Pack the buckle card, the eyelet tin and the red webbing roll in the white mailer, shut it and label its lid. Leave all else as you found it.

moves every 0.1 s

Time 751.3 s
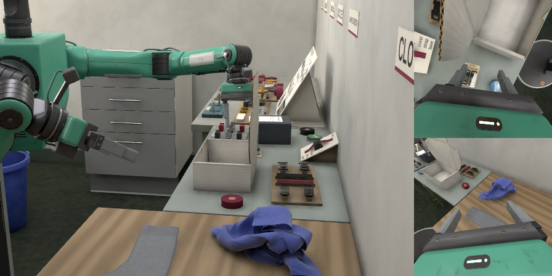C516 R461572487577551539551486415110e360613485 L530599646505595468400504497072e464563730

L521515535498505503500
L522518537498505503500
L516524526498503503500
L509530513
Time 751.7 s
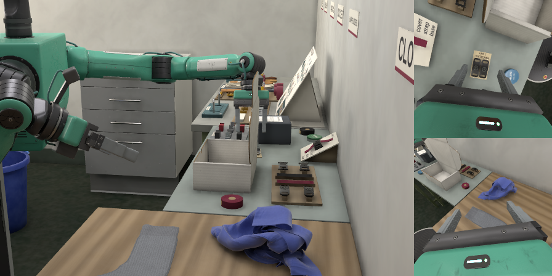C516 R461572488577551538551486415110e360613485 L538608658499594466400500503072e463567731

L503530504500501500500
L500523501
L499513501
L499504501
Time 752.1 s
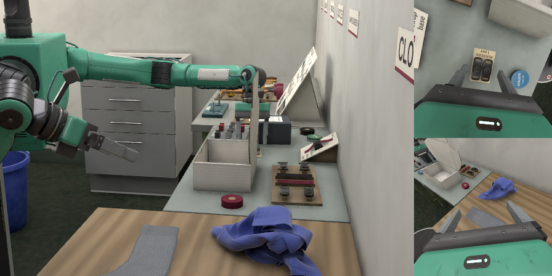C516 R461572488577551538551486415110e360613485 L539616659499594466400500504072e463571730

hold
hold
L499504500
L499510500
L499513499
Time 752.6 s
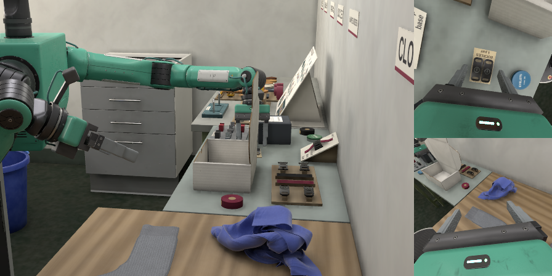C516 R461572488577551539551486415110e360613485 L539618658499594466400500503072e462572730

L500512500500501500500
L500507500
hold
hold
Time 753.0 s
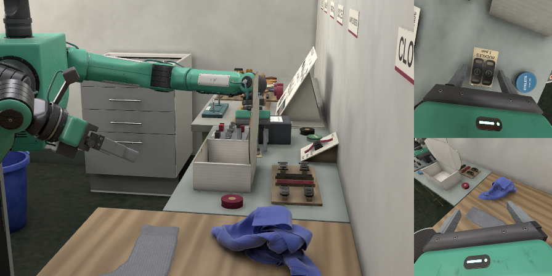C516 R461572488577551538551486415110e360613485 L540622658499594466400500504072e463574729

L498499501500500500479
L499499501
hold
hold
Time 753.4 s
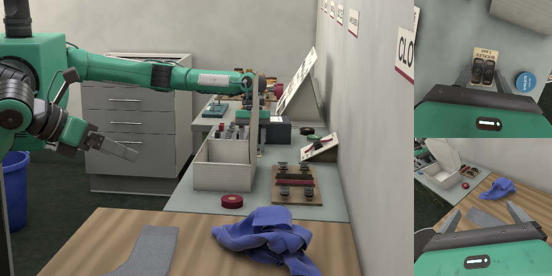C516 R461572488577551538551486415110e360613485 L539622658499594466400500504055e463574729

hold
hold
hold
L499486501
L498472500
